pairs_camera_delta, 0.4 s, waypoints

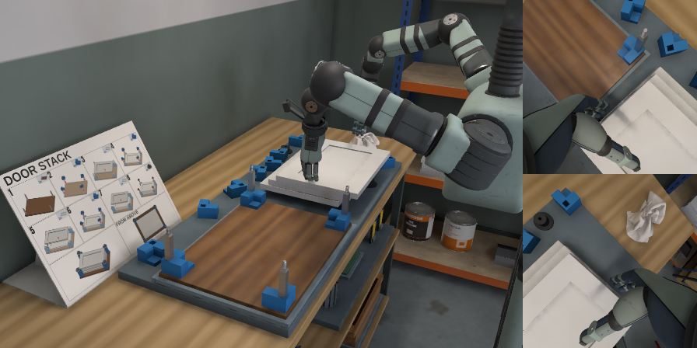R 297 -164 1732, -44 84 -32, 33 49 81, 81, tips 12 -10 103, 17 89 104, 4 90 105, -11 90 102. L 138 -38 1450, 24 31 92, 24 -94 25, 81, tips 13 10 103, 18 -89 104, 3 -89 105, -11 -90 102. Base. Camera 716, 3 -91 -41

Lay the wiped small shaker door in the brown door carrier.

R: position x=-3 y=+23 z=+7 thumb thumb_x=+0 thumb_y=+1 thumb_z=+0 index index_x=+0 index_y=+0 index_z=+0 middle middle_x=+0 middle_y=+0 middle_z=+0 ring ring_x=+0 ring_y=-1 ring_z=+0 | L: position x=+4 y=+20 z=+10 rotation rx=-0.1 ry=+0.1 rz=+0.0 | base forward=+0 left=+0 turn_left=+0.0
